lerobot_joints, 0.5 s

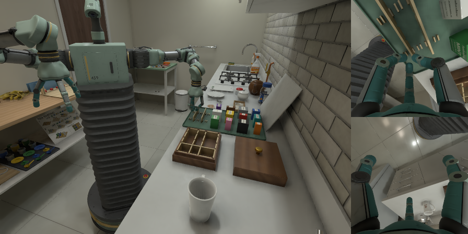R joints 105 32 -83 109 -117 125 126, 434 -121 283, 0 -1 -100, 1 100 -1, 142, tips 0 -82 146, 71 41 146, -71 41 146. L joints 89 116 -102 130 -126 95 41, 181 519 81, 0 -1 -100, 56 83 -1, 13, tips 0 15 146, 12 -7 146, -12 -8 146. Torso joints 462. Base. Camera 1149 115 533, -86 25 -44, 27 96 1
{"right_j1.pos": 104.7, "right_j2.pos": 31.9, "right_j3.pos": -82.5, "right_j4.pos": 109.3, "right_j5.pos": -116.6, "right_j6.pos": 124.8, "right_j7.pos": 126.4, "right_grip.pos": 100, "right_thumb_x.pos": 0.0, "right_thumb_y.pos": -82.3, "right_thumb_z.pos": 146.1, "right_index_x.pos": 71.1, "right_index_y.pos": 41.1, "right_index_z.pos": 146.3, "right_middle_x.pos": -71.4, "right_middle_y.pos": 41.2, "right_middle_z.pos": 146.2, "left_j1.pos": 89.3, "left_j2.pos": 116.1, "left_j3.pos": -102.3, "left_j4.pos": 129.6, "left_j5.pos": -126.5, "left_j6.pos": 95.1, "left_j7.pos": 41.2, "left_grip.pos": 9, "left_thumb_x.pos": 0.0, "left_thumb_y.pos": 14.5, "left_thumb_z.pos": 146.3, "left_index_x.pos": 12.4, "left_index_y.pos": -7.1, "left_index_z.pos": 146.1, "left_middle_x.pos": -12.5, "left_middle_y.pos": -7.7, "left_middle_z.pos": 146.5, "t1.pos": 461.6, "forward.pos": 0.0, "left.pos": 0.0, "turn_left.pos": 0.0}

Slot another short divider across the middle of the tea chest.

{"right_j1.pos": 104.8, "right_j2.pos": 31.9, "right_j3.pos": -82.5, "right_j4.pos": 109.4, "right_j5.pos": -116.6, "right_j6.pos": 124.9, "right_j7.pos": 126.4, "right_grip.pos": 100, "right_thumb_x.pos": 0.0, "right_thumb_y.pos": -82.0, "right_thumb_z.pos": 146.0, "right_index_x.pos": 71.1, "right_index_y.pos": 40.9, "right_index_z.pos": 146.4, "right_middle_x.pos": -71.4, "right_middle_y.pos": 41.1, "right_middle_z.pos": 146.3, "left_j1.pos": 89.6, "left_j2.pos": 116.0, "left_j3.pos": -103.5, "left_j4.pos": 129.4, "left_j5.pos": -126.8, "left_j6.pos": 94.1, "left_j7.pos": 41.7, "left_grip.pos": 9, "left_thumb_x.pos": 0.0, "left_thumb_y.pos": 14.4, "left_thumb_z.pos": 146.4, "left_index_x.pos": 12.7, "left_index_y.pos": -7.1, "left_index_z.pos": 146.2, "left_middle_x.pos": -12.8, "left_middle_y.pos": -7.7, "left_middle_z.pos": 146.6, "t1.pos": 461.0, "forward.pos": 0.0, "left.pos": 0.0, "turn_left.pos": 0.0}
